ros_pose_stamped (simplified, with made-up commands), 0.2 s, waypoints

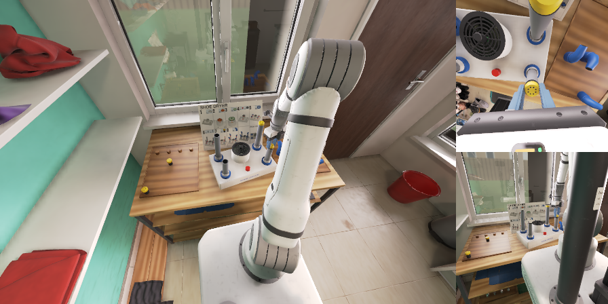R 500 -201 211, 0 0 -100, 34 -94 0, 29. Base. Head -12 49. Camera 0 134 790, 65 -13 -75, -20 -98 0
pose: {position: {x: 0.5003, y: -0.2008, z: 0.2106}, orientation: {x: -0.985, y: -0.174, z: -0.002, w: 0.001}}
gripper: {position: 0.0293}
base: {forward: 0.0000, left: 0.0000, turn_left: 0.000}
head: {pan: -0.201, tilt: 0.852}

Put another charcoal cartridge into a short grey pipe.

pose: {position: {x: 0.4994, y: -0.2006, z: 0.2048}, orientation: {x: -0.985, y: -0.174, z: -0.002, w: 0.001}}
gripper: {position: 0.0185}
base: {forward: 0.0002, left: 0.0000, turn_left: 0.000}
